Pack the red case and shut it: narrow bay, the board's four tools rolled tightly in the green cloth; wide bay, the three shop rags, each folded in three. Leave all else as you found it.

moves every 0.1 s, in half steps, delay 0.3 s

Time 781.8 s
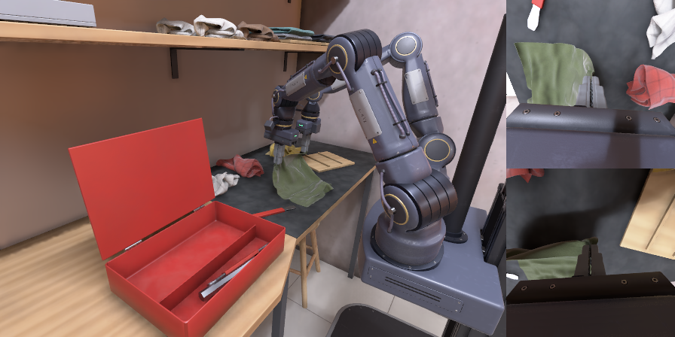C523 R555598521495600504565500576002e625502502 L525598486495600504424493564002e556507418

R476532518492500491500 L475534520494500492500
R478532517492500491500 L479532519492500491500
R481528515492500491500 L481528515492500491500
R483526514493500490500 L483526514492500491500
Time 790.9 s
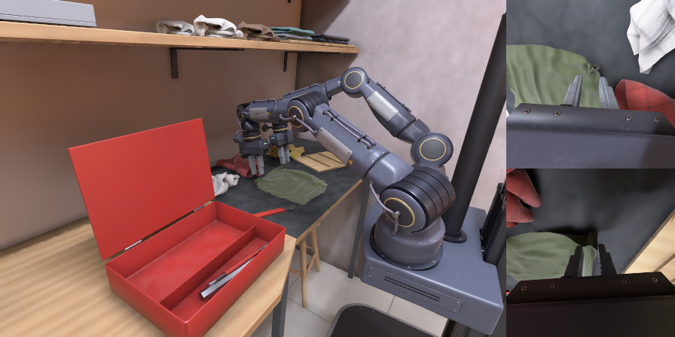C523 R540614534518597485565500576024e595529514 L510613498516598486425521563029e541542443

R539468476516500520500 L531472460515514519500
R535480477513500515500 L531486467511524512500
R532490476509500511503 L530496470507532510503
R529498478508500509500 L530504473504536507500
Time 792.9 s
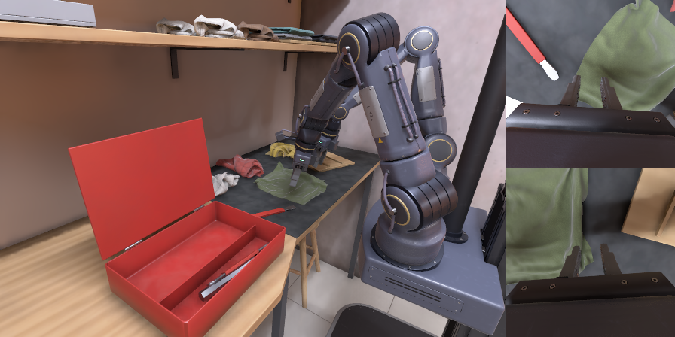C523 R568608513483597515565500576032e635498496 L539608471482597515519488598032e559500403

R525504476504500507503 L529504475497536514500
R526504478504500507500 L529504475497534514500
R524504479506500506500 L528504474496534512500
R518502483505500504500 L521502481497524509500
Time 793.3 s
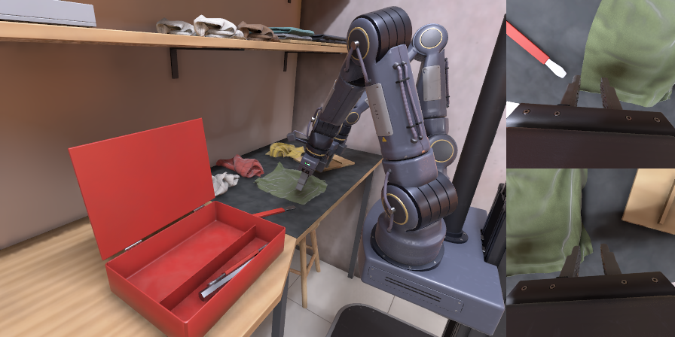C523 R574610508478596519565500576032e639496494 L545610465477595519548494588035e562498399

R508500490 L511500491
hold
L502500499500500500500
hold
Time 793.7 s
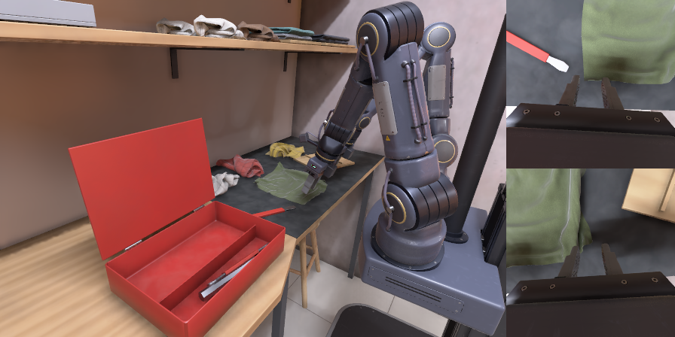C523 R578610504474594522565500576035e643495491 L550610461474594522565500576035e565496396

hold
hold
R497512502494500494488 L497512502496500493488
R493524507489500488476 L493524504489500488477
R488530511487500485500 L491530504487500485500
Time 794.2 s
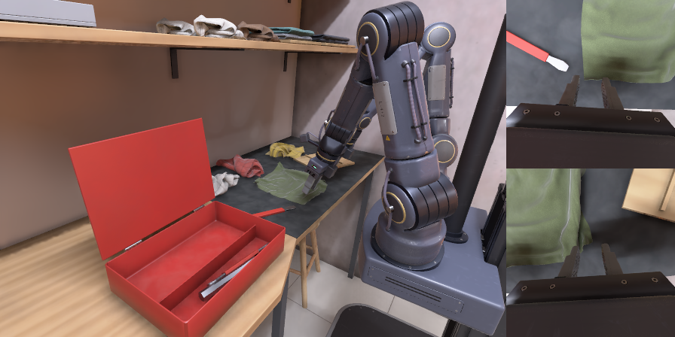C523 R578610504474594522565500576035e643495491 L550610461474594522565500576035e565496396

R488530508487500485468 L493530504487500485469
R490528507487500485500 L493530504487500485500
R493528507487500485500 L492528503487500485500
R496524505489500488500 L496524501489500488500
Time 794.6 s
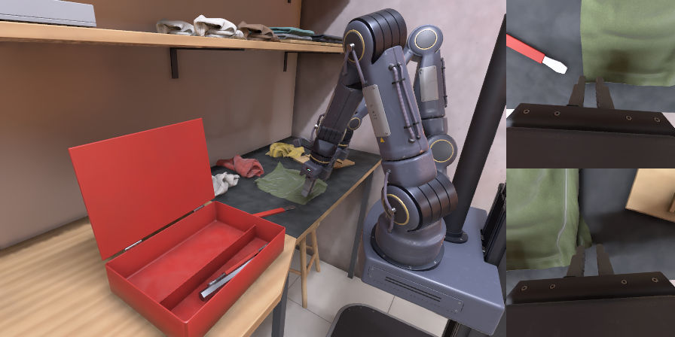C523 R576615506481597516565500576018e636497494 L549615462481597516565500576016e560499400

R498518501493500493500 L499518498493500493500
R502514499495500496500 L502514499497500495500e480514509
R501514497497500495500 L502512499497500495500
L502510499
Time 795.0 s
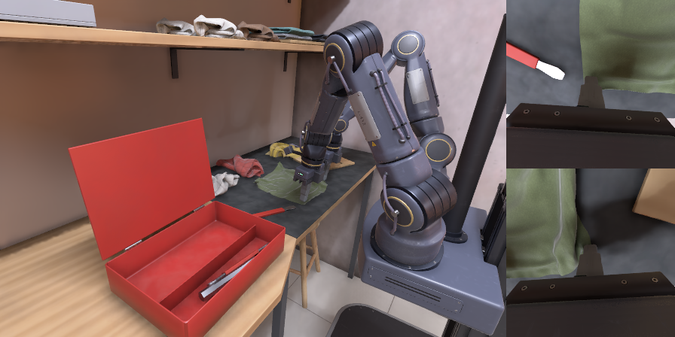C523 R574621508492599507565500576000e627500499 L547621463492599507565500576000e553504406

R502502499
R511504498 L503502498
R517502493 L504502495
R523502492 L507502493
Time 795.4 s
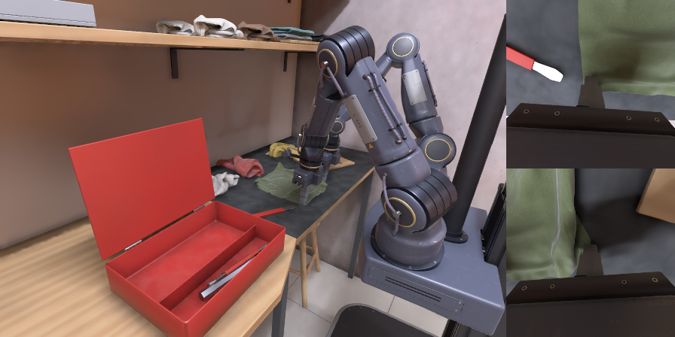C523 R574623507495600505565500576000e624502501 L547623463495600505565500576000e550506408

R526502492 L508502490
R528502491 L508502490
R526502492 L508502490
R525502490 L508502490
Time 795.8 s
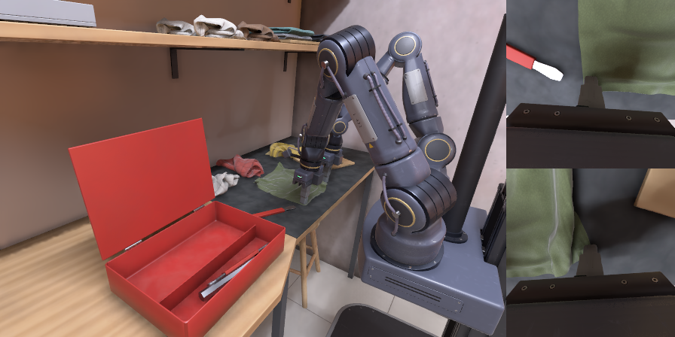C523 R577623507494600505565500576000e625501501 L548623462494600505565500576000e550506407

R525502490 L508502490
R525502490 L508502490
R526502492 L508502490
R528502491 L508502490
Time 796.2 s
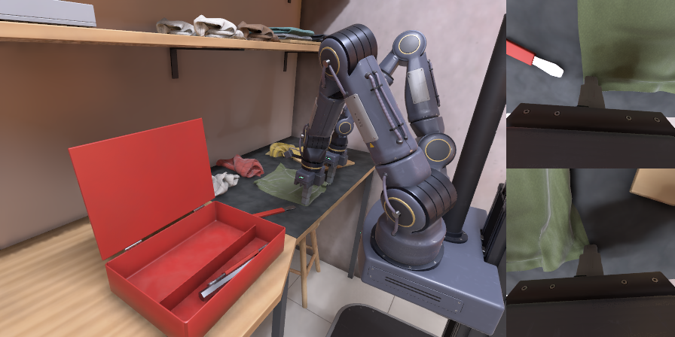C523 R580623506494600505565500576000e628500500 L549623461494600505565500576000e551505407

R526502492 L509502492
R525502490 L509502492
R523502492 L508502490
R517502493
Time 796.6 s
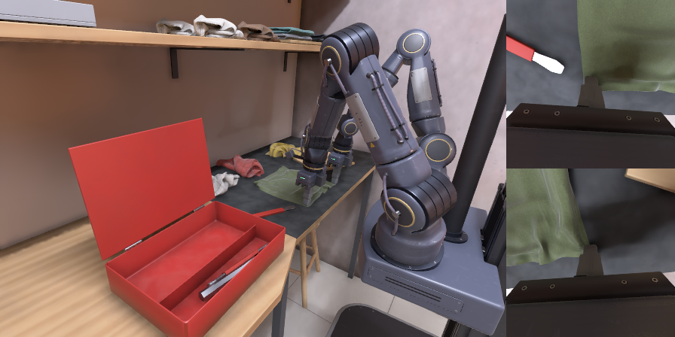C523 R585623504494600505565500576000e631499499 L550623460494600505565500576000e551505406

hold
hold
R508502502 L503502493
R511502502
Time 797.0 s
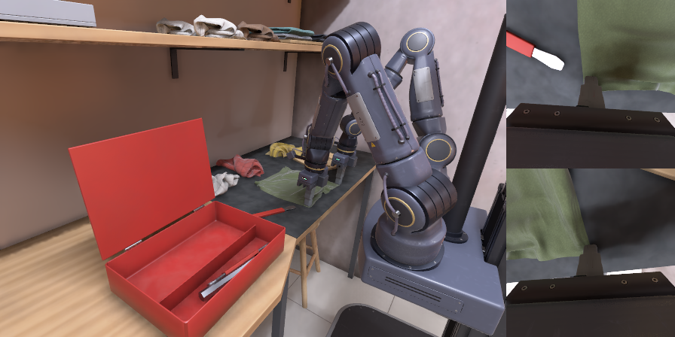C523 R588623503494600505565500576000e633499498 L551623459494600505565500576000e552504406

R513502505 L502502492
R512502507 L500502493
hold
R506500501 L501500494
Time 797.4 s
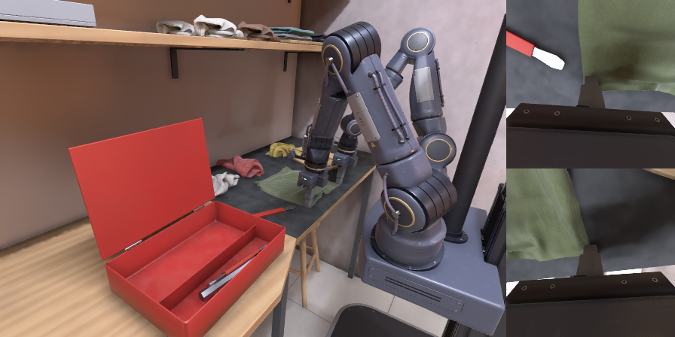C523 R589623503494600505565500576000e634498498 L551623459495600505565500576000e552504406

R504490499 L501490494
R503478501 L498480497
R488470511500500500500 L484472508499500498500
R475472524499500498500 L468470517
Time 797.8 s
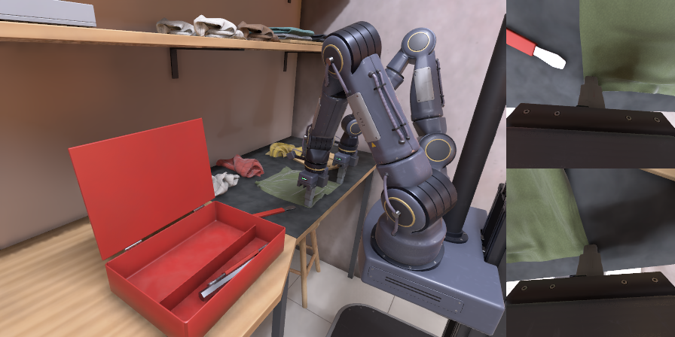C523 R590623504495600504565500576000e635498499 L551623458495600505565500576000e552504405

R465474533498500497500 L457472522498500497500
R463472535498500497500 L455472523
R461472536498500497500 L453472524496500498500
R460472534498500497500 L453472524
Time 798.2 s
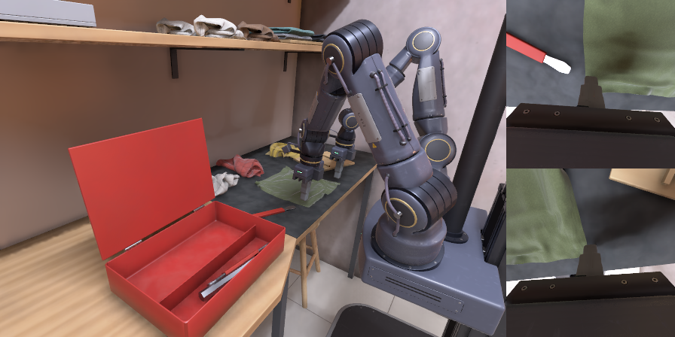C523 R587618508496600504565500576000e638498498 L546618460496600504565500576000e551504402

R460472534498500497500 L453474524498500497500
R461472536496500498500 L453472524498500497500
R461472536 L453472524498500497500
R465474533499500498500 L458474523
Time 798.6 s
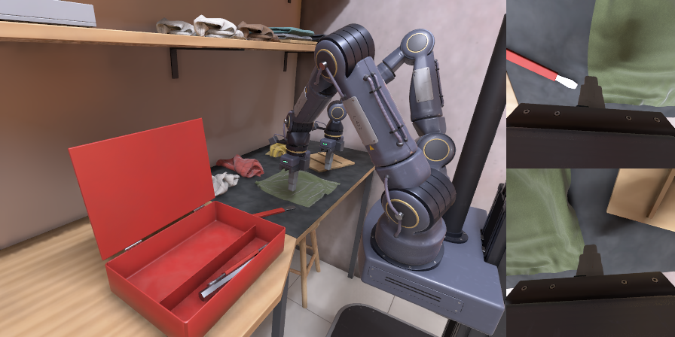C523 R578612515498600502565500576000e635499501 L536612466498600502565500576000e548506402

R477482520 L471482515
L491492504500500500500
R502498499500500500500
hold
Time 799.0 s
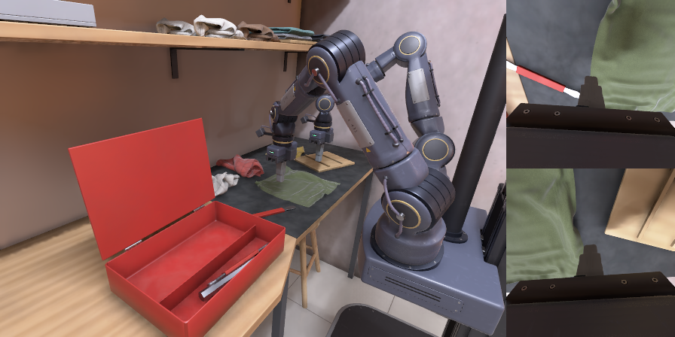C523 R570606523500600500565500576000e631501503 L526606471500600501565500576000e544509404

hold
hold
L500500500
hold
hold
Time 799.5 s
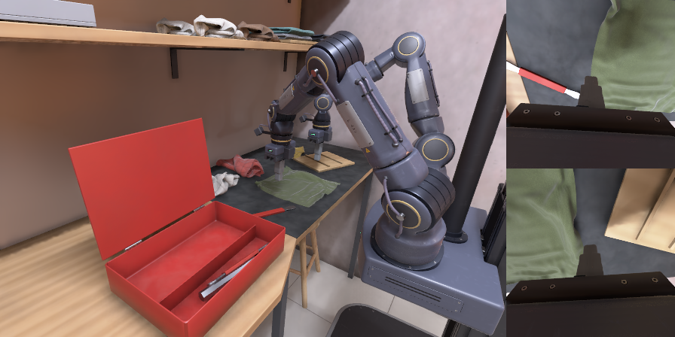C523 R570606523500600500565500576000e630501503 L526606471500600500565500576000e544509405

hold
R490508499e488508511 L497508507
R479518502501500502500 L491516516501500502500
R473522503 L487522521
R473520503502500503500 L489520519501500502500
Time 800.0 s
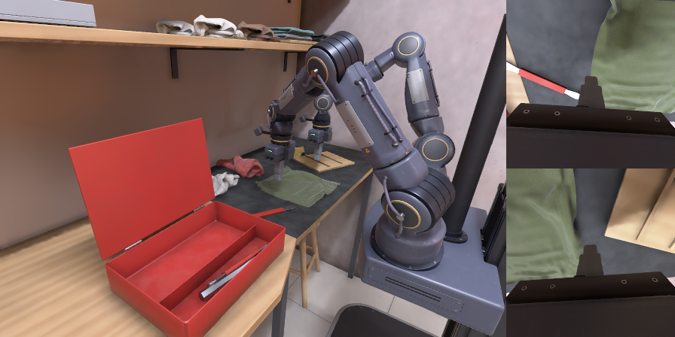C523 R570606523500600500565500576000e630501503 L526606471500600501565500576000e544509405

R473520503 L489520519502500503500
R475520502 L489520519
R475520502504500502500 L487520521502500503500
R475520502 L488522518
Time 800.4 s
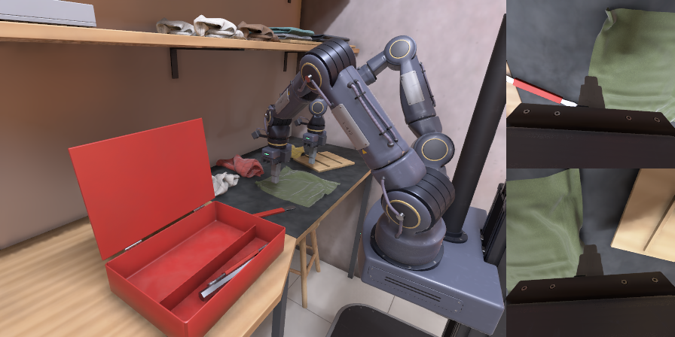C523 R564611524499600501565500576000e625504506 L523611476499600501565500576000e542512409

R475520502 L488520518
R473520503501500502500 L489522519501500502500
R475522502502500503500 L487520521504500502500
R478520503 L491520518
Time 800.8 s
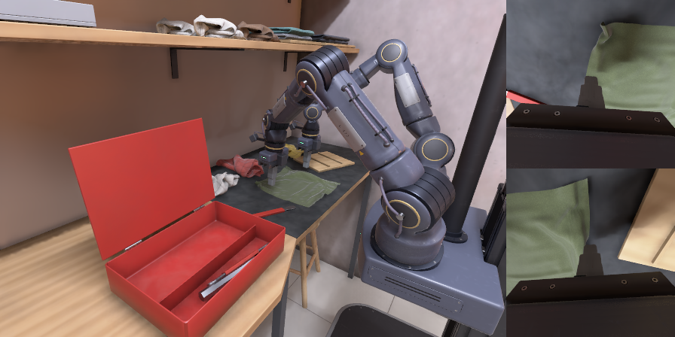C523 R559616525498600502565499576000e619507507 L521616480497600502565500576000e540515414

R486518500500500500500 L494518509500500500500
R494516499496500498500 L499516503496500498500
R500514500495500496500 L502514499495500496500
R502514499495500496500 L502514499497500495500
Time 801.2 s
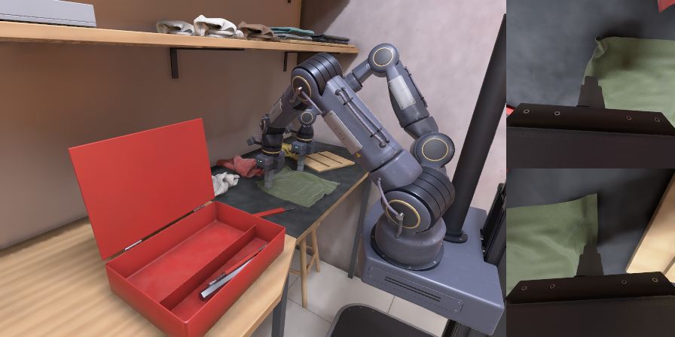C523 R554620525497600503565500576000e614510508 L518620484497600503565500576000e539519418

R502508499498500497500
L501502497499500498500
R504502502
R506502506
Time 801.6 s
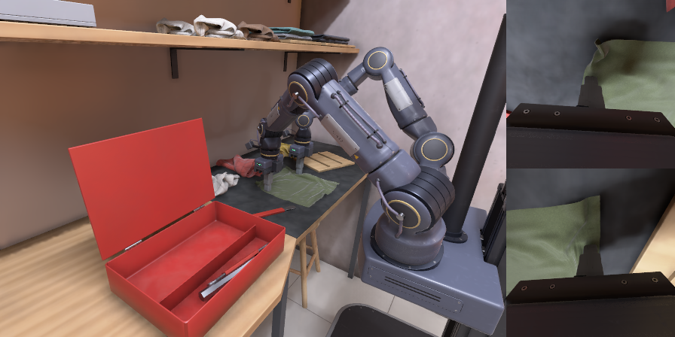C523 R553623525499600500565500576000e611513510 L518623484500600500565500576000e537522420

R508502509
R511502509 L498500497
R511502509
R510502508
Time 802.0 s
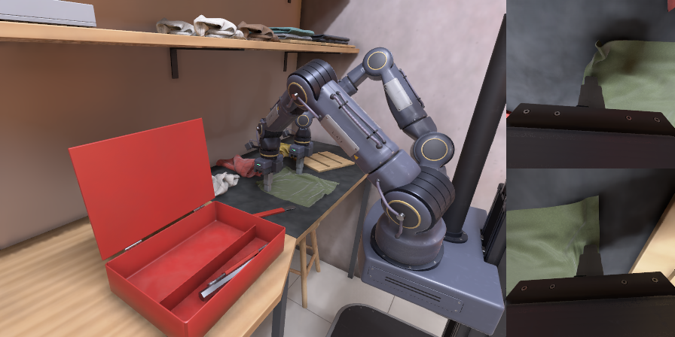C523 R553623526500600500565500576000e610513510 L518623484500600500565500576000e537523420

hold
R507500503 L501498497
R507486503 L501486497
R508472502500504500510 L502472492500496500510
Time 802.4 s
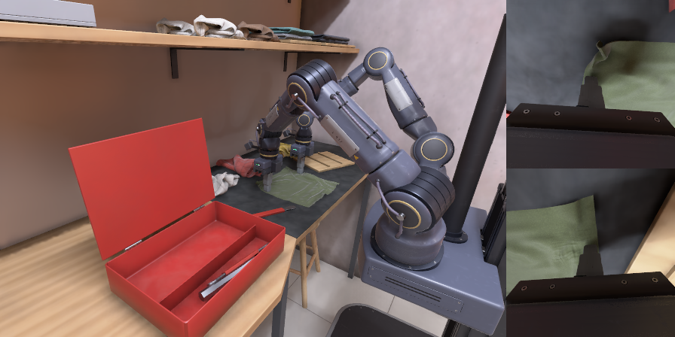C523 R555623528500600500565500576000e611513511 L518623484500600500565500576000e537523420

R517466503500512500507 L504460466500484500508
R531468503500520500509 L504460437500472500512e511460444
R537470504500524500500 L504462420500464500500
R538472503500526500512 L505462417500462500518
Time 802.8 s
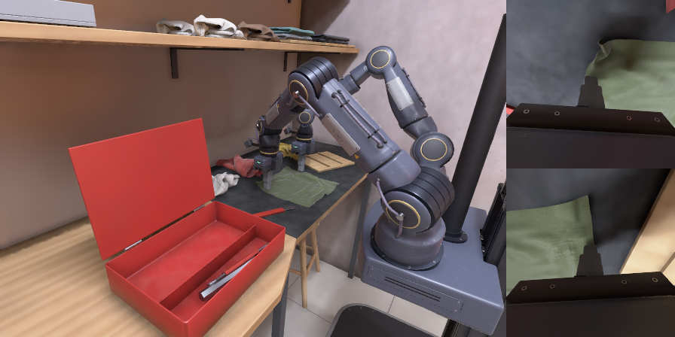C523 R556620528500600500566500575000e613512510 L518620483500600500563500578000e537521419

R539472505502526499500 L504462416500462500500
R541474507502526499513 L504462416500462500508
R541472507500526500500 L503462418500460500500
R539472505500526500509 L503464418500462500506
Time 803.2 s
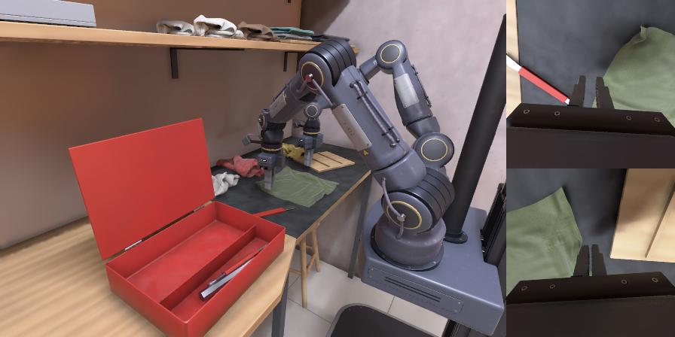C523 R563614529500600500578500562004e620507508 L519612467500600500541500591018e541512406

R539472505500526500500 L502464417499462498500
R541474507500526500504 L504464416499462498503
R541474507500526500500 L497468417500462500500
R541472507499526498504 L491474415500464500500
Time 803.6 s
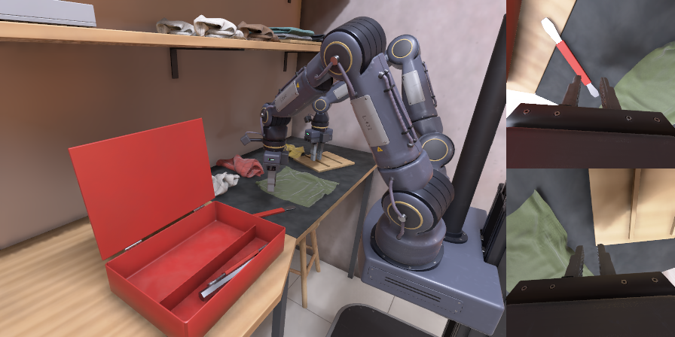C523 R572608531500600500589500546021e628503505 L519604449499600501514499599030e548504392

R538472506499526498500 L481482411499466498500
R538474506500526500505 L473488410499468498500
R539474505500526500500 L467492411498470501500
R538474506500524500500 L465494408498470501500
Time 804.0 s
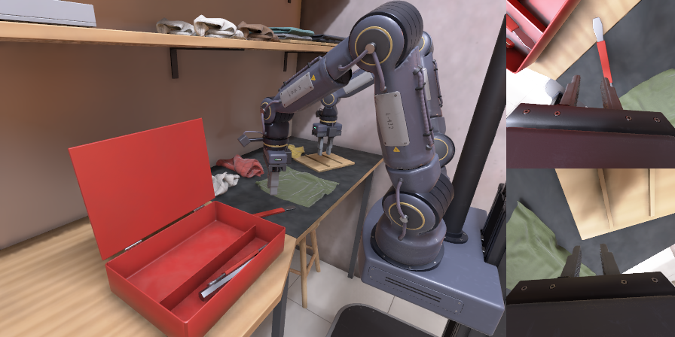C523 R580603533500600500596500528029e636500502 L518598432500600501487499599033e557499379

R527482504500516500500 L465496408500470500500
L465496408500470500500
L463496409500468500500
L463496409498470501500
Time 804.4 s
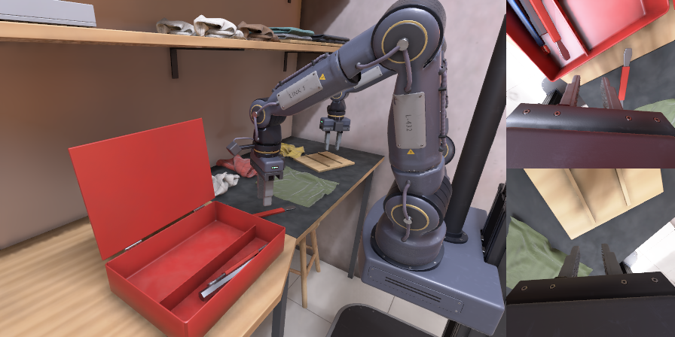C523 R587598534500600500599500511034e643498499 L511597413500600500465500594033e562498370

L466494410498470501500
L466494410500470500500
L465496408500470500500
L466496414500472500500
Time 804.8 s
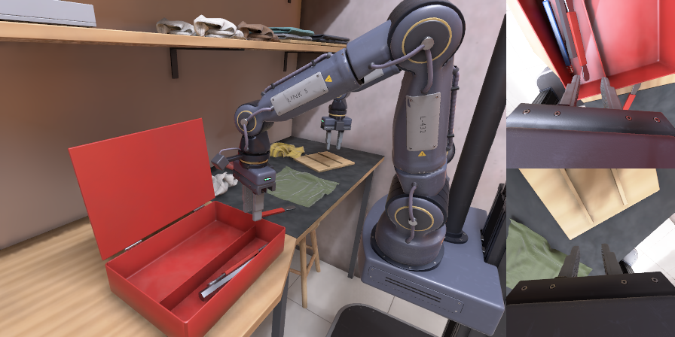C523 R588598534500600500600500510034e644498499 L503596394500600500446500584033e564498366

L481496447498482501500
L494498480
hold
L503498501500500500500
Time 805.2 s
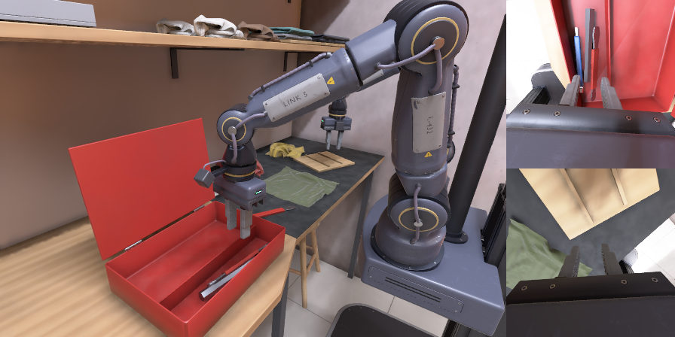C523 R588598534500600500599500510034e644498499 L496595376500600501429500571033e563498365

L503498501
hold
hold
R503500501 L501498502
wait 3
